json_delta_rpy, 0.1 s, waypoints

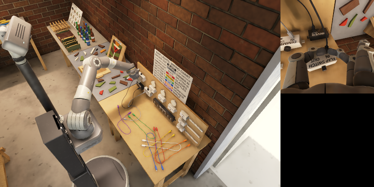R 740 413 1048, 43 31 -85, -2 94 34, 5, tips 0 -17 159, 30 106 172, 0 11 161, -30 94 177. Base. Camera 19 -713 2280, 38 56 -74, 83 -56 0

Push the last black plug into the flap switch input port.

{"arm": {"position": {"x": 8.4, "y": 0.7, "z": 0.7}, "rotation": {"roll": 0.0, "pitch": -0.2, "yaw": 0.0}, "grip": 0.00, "thumb": {"thumb_x": 0.0, "thumb_y": 16.5, "thumb_z": -11.0}, "index": {"index_x": 0.0, "index_y": 1.3, "index_z": -0.7}, "middle": {"middle_x": 0.0, "middle_y": -24.0, "middle_z": -17.0}, "ring": {"ring_x": 0.0, "ring_y": -1.0, "ring_z": 0.0}}, "base": {"forward": -0.1, "left": 0.0, "turn_left": 0.0}}
